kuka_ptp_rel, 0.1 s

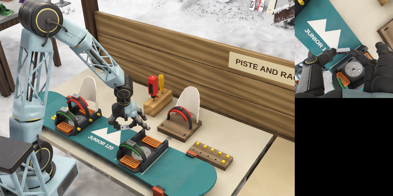R joints 12 18 -18 133 41 31 -6, 511 -172 150, 20 17 -97, 52 -85 -4, 38, tips 0 -34 176, 30 101 173, 0 28 178, -30 106 172. Torso joints 545. Base. Camera -652 -810 1239, 75 33 -58, 36 -93 -6

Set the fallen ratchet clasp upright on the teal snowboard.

PTP_REL {A1 2.27, A2 0.87, A3 1.45, A4 0.08, A5 4.63, A6 1.77, A7 -8.55}
GRIP(23.0)
